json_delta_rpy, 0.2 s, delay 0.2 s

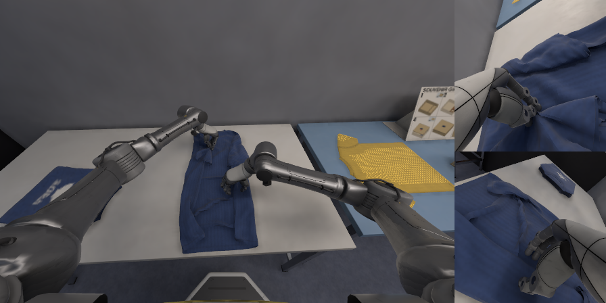R 489 -36 29, 0 -5 -100, -3 100 -5, 40, tips 14 22 134, 25 79 136, 6 79 135, -11 79 131. L 759 96 32, -5 13 -99, -37 92 14, 0, tips 20 -56 131, 29 -59 137, 5 -41 129, -11 -52 131. Base. Head 0 46. Camera 137 0 645, 69 0 -72, 0 -100 0

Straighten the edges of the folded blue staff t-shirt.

{"right": {"position": {"x": 0.0, "y": 0.0, "z": -0.7}}}
